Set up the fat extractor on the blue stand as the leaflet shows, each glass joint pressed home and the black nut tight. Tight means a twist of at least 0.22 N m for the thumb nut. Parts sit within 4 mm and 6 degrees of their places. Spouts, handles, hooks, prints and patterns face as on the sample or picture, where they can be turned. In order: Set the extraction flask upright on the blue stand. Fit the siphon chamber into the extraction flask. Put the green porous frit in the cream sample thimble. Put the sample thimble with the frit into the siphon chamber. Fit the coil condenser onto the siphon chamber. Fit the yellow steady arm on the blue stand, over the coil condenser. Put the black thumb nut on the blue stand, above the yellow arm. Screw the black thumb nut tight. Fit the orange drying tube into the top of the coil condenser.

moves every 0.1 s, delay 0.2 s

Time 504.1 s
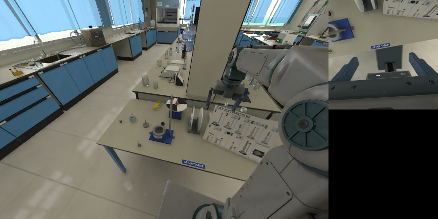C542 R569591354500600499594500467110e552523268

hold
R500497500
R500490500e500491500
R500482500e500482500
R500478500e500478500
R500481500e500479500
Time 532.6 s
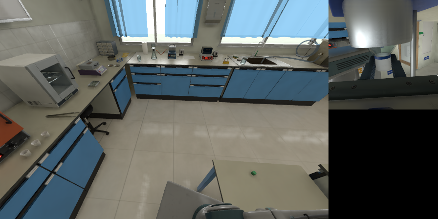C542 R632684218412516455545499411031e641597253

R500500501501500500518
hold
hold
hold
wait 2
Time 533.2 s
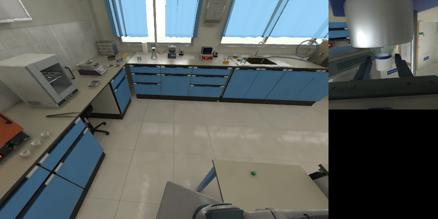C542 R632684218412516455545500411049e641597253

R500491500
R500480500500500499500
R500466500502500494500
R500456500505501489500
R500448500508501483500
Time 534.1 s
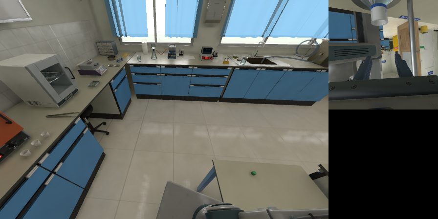C542 R633656218421546460544499410049e621555250

R504442502514501471500e423444487
R505441502514501471500
R506440503514501471500
R506439503513500473500
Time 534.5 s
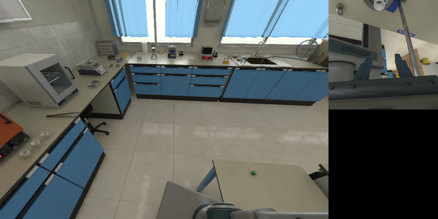C542 R635628220453585477543499410049e589530245

R505439502512500475500
R505443502511500478500
R504450502509500483500
R503464501506500489500
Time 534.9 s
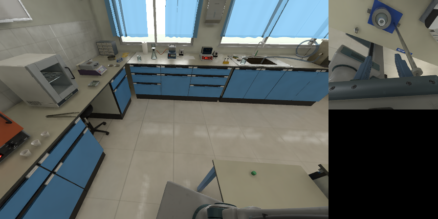C542 R637602221489599495543500410049e561522247

R502478501503500494500
R502489500501501497500
hold
hold
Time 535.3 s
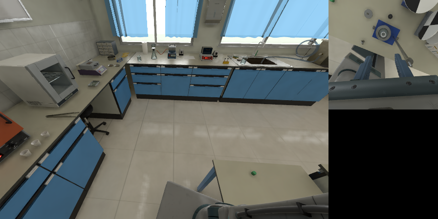C542 R638591221501600501542500409049e554522248

hold
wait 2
B497500500
B491500500
B483500500
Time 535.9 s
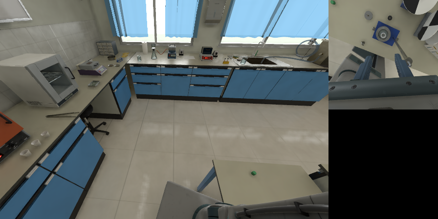C542 R638591221501600500542500409049e554522247

B476500500
R499500499 B470500500
B465500500
B459500501
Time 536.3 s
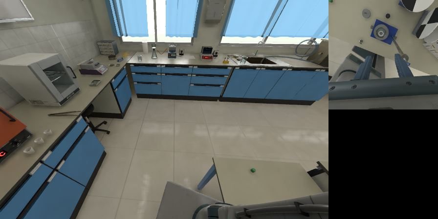C542 R638591221501600500542500409049e554522247

B453500501
B448500501
B443500501
B439500501
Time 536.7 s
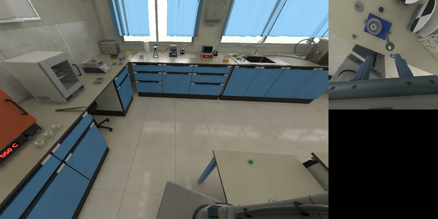C542 R638591221501600500542500409049e554522247

B435500500
B433500500
B430500501
B428500501
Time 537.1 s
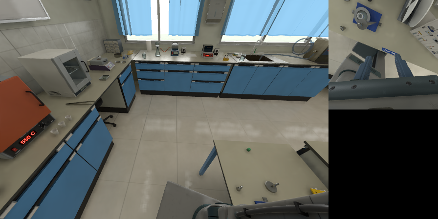C542 R638591221501600500542500409049e553522244

B427500501
B427500501
B427500501
B427500501
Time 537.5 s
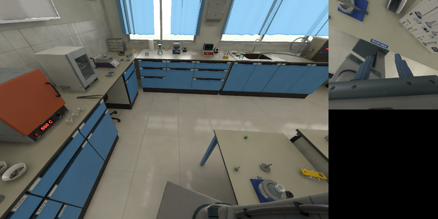C542 R638591221501600501542500409049e553522244

B429500500
B431500500
B433500501
B436500501
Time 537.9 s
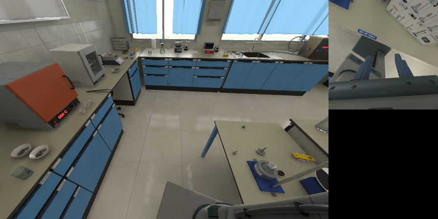C542 R638591221501600501542500409049e553522244

B440500501
B444500500
B449500500
B454500500
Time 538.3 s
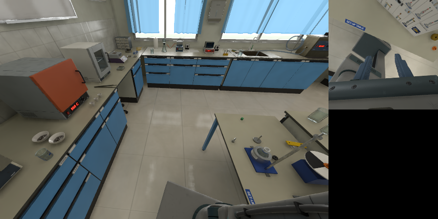C542 R638591221501600501542500409049e553522245

B460500501
B466500501
B472500500
B478500500
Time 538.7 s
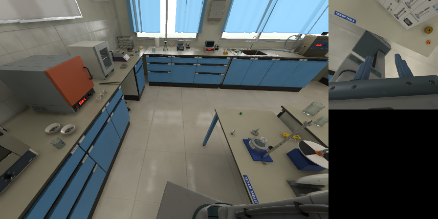C542 R638591221501600501542500409049e554522246

B485500500
B492500500
B499500498
B505500493
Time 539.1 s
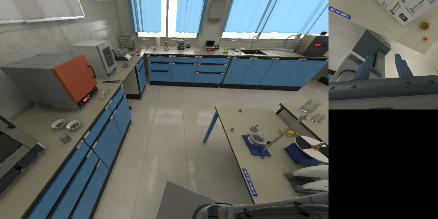C542 R638591221501600501542500409049e554522248

B511500483
B517500473
B522499463
B527499456
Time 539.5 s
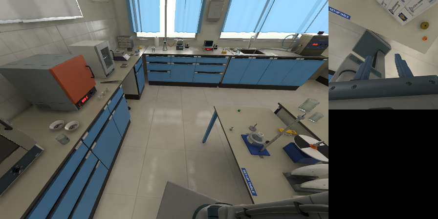C542 R638591221501600501542500409049e555522249

R500500500 B533498449
B538498443
R501500500 B541497436
B545497432
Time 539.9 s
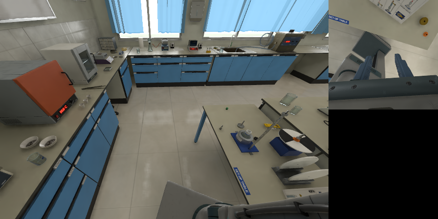C542 R638591221501600501542500409049e554522248

R500500499 B548497427
B550496424
B552496419
B554496419
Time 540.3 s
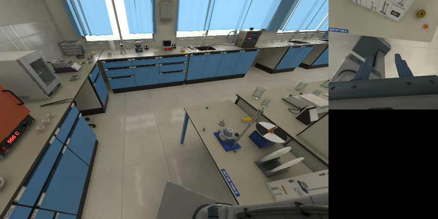C542 R638591221501600501542500409049e555522250

B554496419
B554495418
B553495419
B551496423
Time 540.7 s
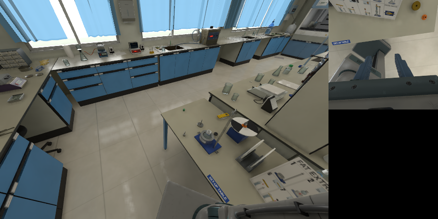C542 R638591221501600500542500409049e554522247

B549496427
B546496430
B543496435
B539497443
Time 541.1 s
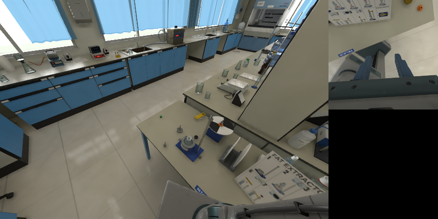C542 R638591221501600500542500409049e554522247

B535497450
B530498456
B525498464
R500500500 B519498473
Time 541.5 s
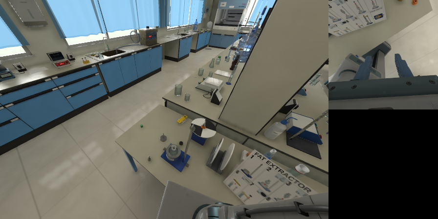C542 R638591221501600500542500409049e554522247

B513499481
B507499489
R500500500
hold
